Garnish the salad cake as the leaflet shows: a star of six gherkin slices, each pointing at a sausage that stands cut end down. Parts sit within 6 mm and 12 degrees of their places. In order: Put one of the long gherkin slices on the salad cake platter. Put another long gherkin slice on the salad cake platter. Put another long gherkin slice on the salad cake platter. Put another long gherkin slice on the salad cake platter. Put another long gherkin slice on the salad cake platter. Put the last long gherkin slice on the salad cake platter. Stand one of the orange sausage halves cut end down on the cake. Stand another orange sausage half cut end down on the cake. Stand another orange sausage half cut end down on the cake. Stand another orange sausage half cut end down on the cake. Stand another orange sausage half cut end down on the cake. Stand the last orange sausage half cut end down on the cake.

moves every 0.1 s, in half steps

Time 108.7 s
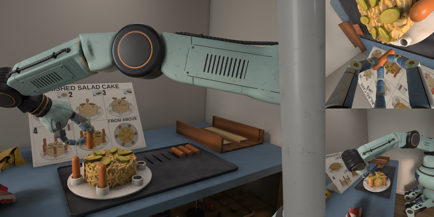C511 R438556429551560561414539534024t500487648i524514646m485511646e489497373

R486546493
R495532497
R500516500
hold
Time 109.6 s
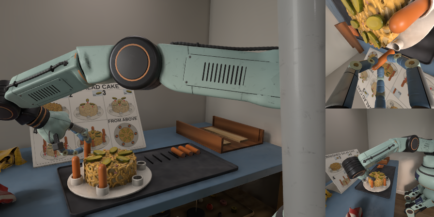C511 R437562428550560562414539532024t500487648i524514646m485511646e488503372

R498504488488490490500
R498504490490490490500
R500508498494494493500
R501512506
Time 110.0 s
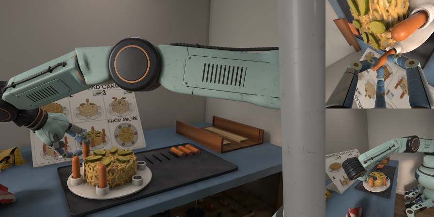C511 R437563427550561561415547524024t500487648i524514646m485511646e488504372

R502512508
R502510510
R500510510
R500512508
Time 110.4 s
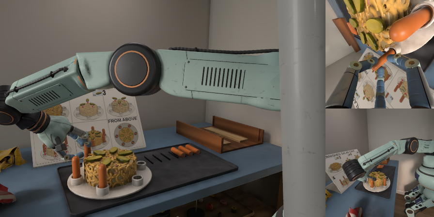C511 R437566429551561561415547524024t500487648i524514646m485511646e488507373

R500514502
R499516496
R499516494
R499514496
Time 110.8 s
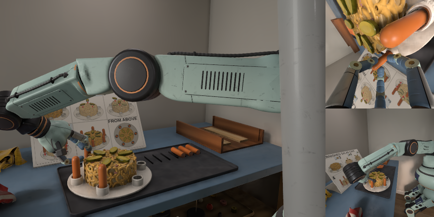C511 R437569429551561561415547524024t500487648i524514646m485511646e487509372

R500510498
R500504500
hold
hold
Rt500504498m504495498
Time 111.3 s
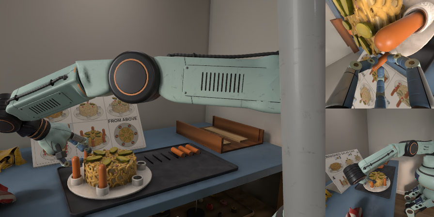C511 R437570428551561561415547524024t500487648i524514646m485511646e487510372

Rt500501499m501498499
Rt500499500i501501500m499501500
Rt500497500i503502500m497502500
Rt500495500i505503500m496502500
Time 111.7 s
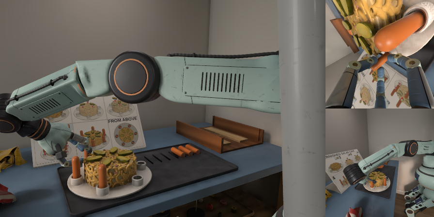C511 R437570428551561561415547524028t500484648i526515646m483513646e487510372

Rt500488499i502501500m494501500
Rt500492499i498499500m497499500
Rt500496499i494497500
R500498498i493496500
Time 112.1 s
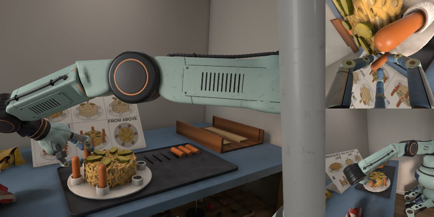C511 R437570428551561561415547524035t500476647i524514646m480513646e487510372

R495488495m501499500
R492476489
R487458484
R487442484498498500500
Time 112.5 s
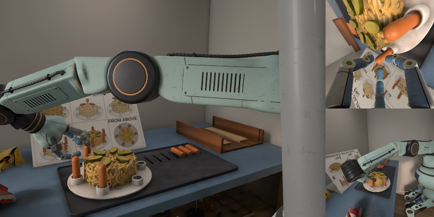C511 R435563426550561561415547523031t500476647i520512646m480512646e487510371

R503446495496498501500
R522460510492496500500
R542476524484492501500
R558488535474486503500
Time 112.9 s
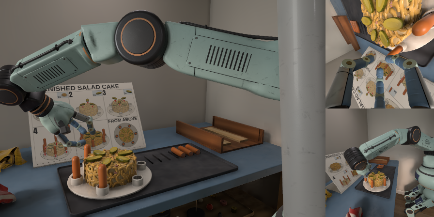C511 R441556429547567558413548514031t500476647i520512646m480512646e491492374

R576498544458480504500
R586504550444472505500
R593508557436468507500
R594512561432466508500
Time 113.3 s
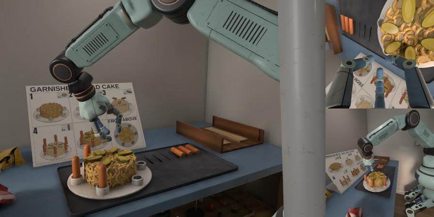C511 R459558440534588534413543476031t500476647i520512646m480512646e507467386

R594514563430464508500
R592516563432464508500
R592518563432464508500
R590522561432464508500
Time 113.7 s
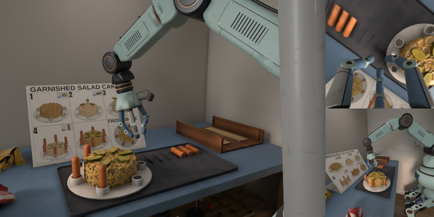C511 R479562452525597493423515438031t500476647i520512646m480512646e521463402

R588524562432464508500
R588526560434464507500
R585526556444468505500
R580528551456474505500
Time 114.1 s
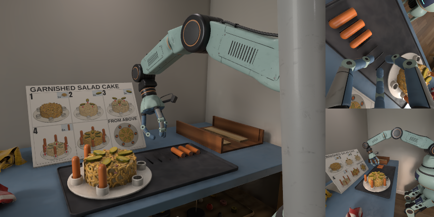C511 R498567464527586457441480422031t500476647i520512646m480512646e527482422

R572530545472484504500
R565530540486492501500
R546526527496496499500
R526524515
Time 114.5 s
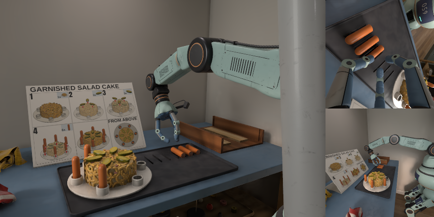C511 R510573472528582450446471421031t500476647i520512646m480512646e533496430

R509514506
hold
hold
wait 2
R500510502t500503499i498499499m502499499
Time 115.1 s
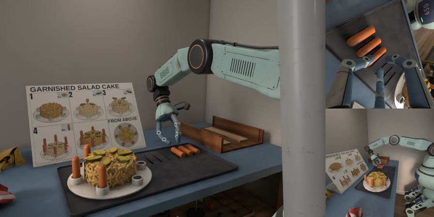C511 R511574472529582451446471421031t500476647i520512646m480512646e533497430

R500520502t500508497i492495497m508495497
R502530502t500503499i497498499m502498499
R502534502498498500500t500507497i491495496m508495496
R500532500t500500501i500500501m500500501
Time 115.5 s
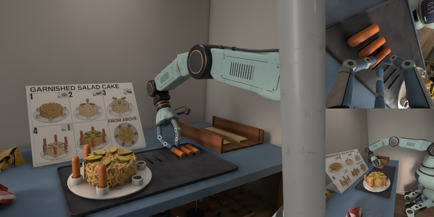C511 R511580473529582450446471421019t500482645i515509644m485509644e533502431

R500522500500500500500t500505499i494497498m506497498
R500512500t500495502i505503503m495503503
Rt500494503m494501503
Rt500492503m492501503
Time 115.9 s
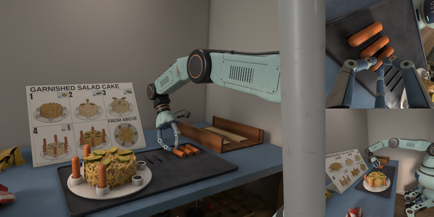C511 R512582473529582450446471421019t500483645i515509645m485511646e533504432

Rt500493503m494500502
Rt500492503m494500502
Rt500505502i505503500m504497501
Rt500507500m508494497
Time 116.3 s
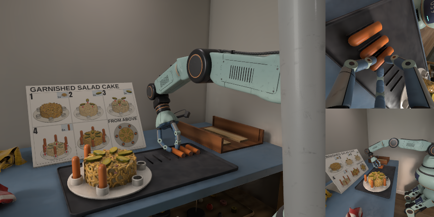C511 R511582473529582451446471421022t500484646i519511646m485511647e533504432

Ri505503500m507494496
Ri504502501m505493496
Rt500503499m503493497
Ri502501500
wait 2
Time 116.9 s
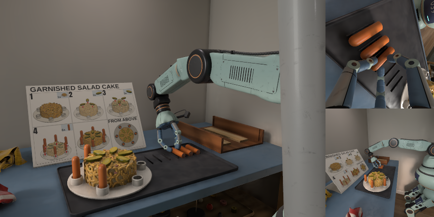C511 R511582473529582451446471421024t500486647i524514647m486511646e533504432

Rt500504499
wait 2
R499492496
R496478493502500498500
R488456482506500491500
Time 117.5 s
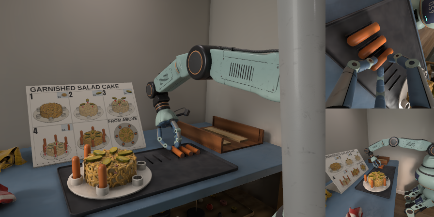C511 R511579472530582451446473420025t500485647i524514647m486510646e533501431

R480444469516500478500t500505499
R474452464534498465500t500506499
R474466464548498454500
R477476466558498452500t500506499
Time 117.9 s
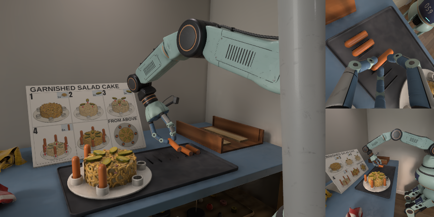C511 R506570465553581475444512418024t500486648i524514647m485510646e525486421

R479480467565494456500m505494497
R481482467569488466500
R481484465571482476500
R480486463571474486500
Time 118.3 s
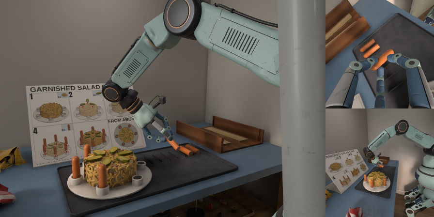C511 R503566459570568522460563433024t500486649i524514647m485511646e515474406

R480486461571468496500
R481484459567464511500
R483484458560460523500
R483484458548458537500
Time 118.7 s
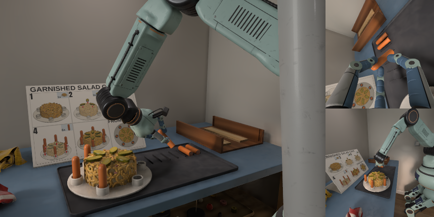C511 R498562451550553569466585460024t500486649i524514647m485511646e514461390

R481486459539458551500
R481486459523462563500
R481488459508468568500
R479488457494476571500
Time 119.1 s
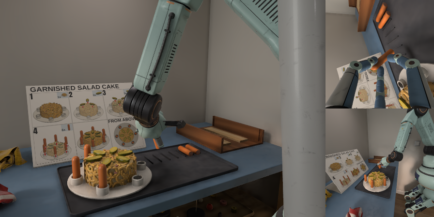C511 R492559442503555584439567458024t500486649i524514647m485511646e523448382

R477490456485480568500
R471494449480484555500
R467502446483486536500
R474512460491492516500
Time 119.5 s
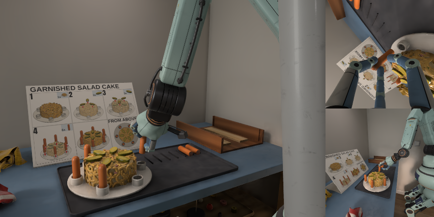C511 R484559431473560575427537443024t500486649i524514647m486511646e531440378

R486518480497498505500
R495514495
hold
hold
hold
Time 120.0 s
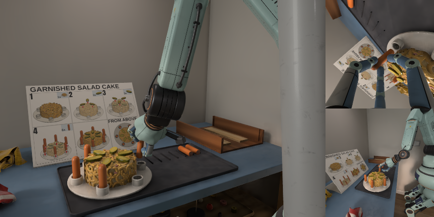C511 R483561429472561575426536443024t500486649i524514647m486511646e529442378

hold
R502502498501494494500
R507506494503488485500
R509508492502486481500
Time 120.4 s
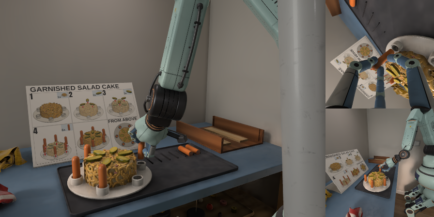C511 R484562428472562574433542439024t500486649i524514647m486511646e529442378

R507508493503486483500
R500510498502492491500
R495512503
R493510506
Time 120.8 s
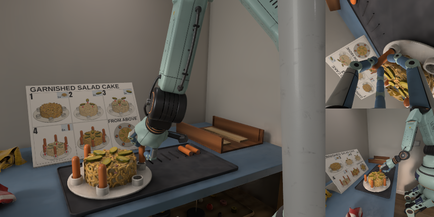C511 R484565428472562573438547437024t500486649i524514647m486511646e528443379

R493510506
R493512506
R493512504
R498512500
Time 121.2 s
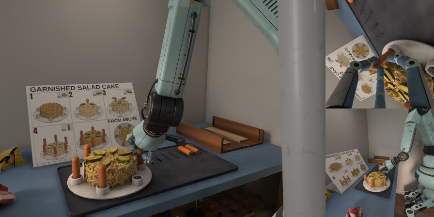C511 R483567429472562573438547437024t500486649i524514647m486511646e525445380

R504516497
R505516497
R502514500
R500510500
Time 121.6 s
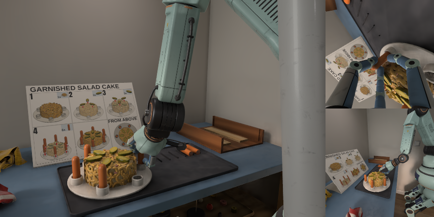C511 R483570429472562573438547437024t500486649i524514647m486511646e523447381

R500504500
hold
hold
Rt500504499m504495498
R500500500t500501499m501498499
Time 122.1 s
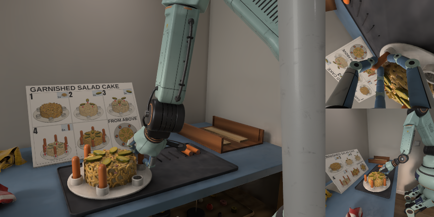C511 R483570429472562573438547437024t500486649i524514647m486511646e522448381

Rt500499500i501501500m499501500
Rt500497500i503502500m497502500
Rt500495500i505503500m496502500
Rt500488498i503501500m493502500
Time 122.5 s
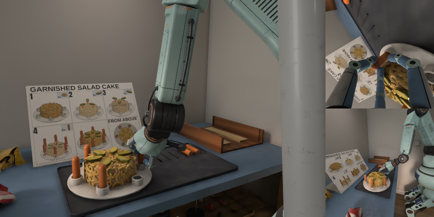C511 R483570429472562573438547437030t500483649i527516647m483512646e522448381

Rt500492498i499499500m493502501
Rt500496498i495497500
R500498500t500501499i492496500m498500500
R503488493
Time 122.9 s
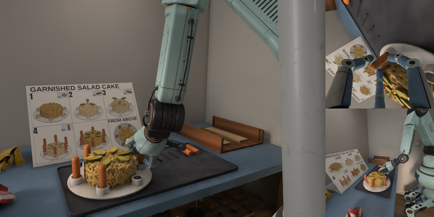C511 R483570429472562573438547437037t500475647i524514647m477513647e522447381

R505476487m502499500
R513462491502502498500t500501500i498499500m503498500
R521454504503504493500
R531470531513510475500
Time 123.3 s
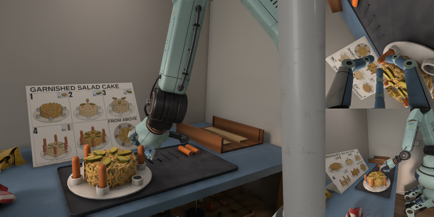C511 R486563427475562574438549438031t500477647i520512647m479512646e529442378

R537492554523516453500
R532506559520522437500
R527508554512528428500
R526510550500534429500
